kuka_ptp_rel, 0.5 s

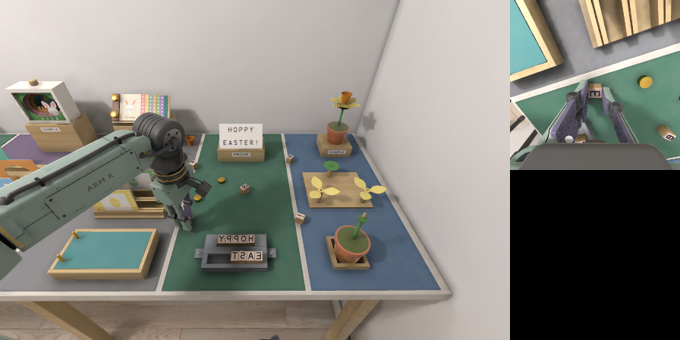R joints -93 101 84 117 -103 -90 -104, 585 231 30, 0 0 -100, 98 -19 0, 22. Torso joints 598. Base. Camera 240 11 513, 75 10 -66, 13 -99 0

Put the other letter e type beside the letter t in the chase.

PTP_REL {A1 -0.21, A2 2.73, A3 -3.24, A4 -1.19, A5 -3.87, A6 -1.84, A7 2.08}
GRIP(16.7)
